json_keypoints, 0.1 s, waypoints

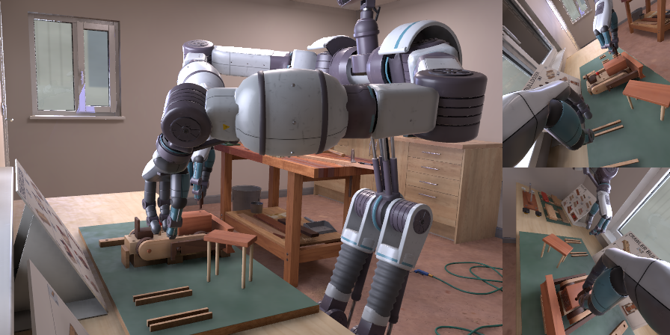R 586 -12 186, 0 1 -100, 71 70 0, 3, tips 22 41 153, 24 73 155, 9 56 80. L 760 261 186, 0 -1 -100, -18 98 -1, 22, tips 21 -37 153, 33 -79 155, 10 -79 155. Base. Camera 1010 1079 437, -46 -87 -15, -89 46 3
{"right": {"points": [586.8, -12.6, 306.0, 578.4, -19.7, 186.0, 594.6, -3.7, 186.0], "thumb": [22.0, 41.3, 153.0], "index": [24.2, 73.3, 155.0], "middle": [8.8, 55.5, 79.8]}, "left": {"points": [759.8, 261.6, 306.4, 756.4, 281.4, 186.2, 763.9, 239.7, 186.6], "thumb": [21.4, -36.6, 153.2], "index": [33.4, -79.4, 155.0], "middle": [9.6, -79.4, 154.6]}, "base": [0.0, 0.0, 0.000]}

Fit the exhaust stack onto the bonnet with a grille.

{"right": {"points": [585.0, -15.6, 304.8, 578.7, -19.3, 184.6, 592.9, -5.3, 185.1], "thumb": [22.0, 45.7, 152.0], "index": [24.6, 68.3, 153.5], "middle": [8.8, 55.6, 80.1]}, "left": {"points": [759.6, 261.4, 306.8, 756.5, 281.4, 186.6, 764.1, 239.2, 187.0], "thumb": [21.5, -36.2, 153.1], "index": [33.4, -79.5, 155.0], "middle": [9.6, -78.5, 154.2]}, "base": [-0.3, 0.3, 0.000]}
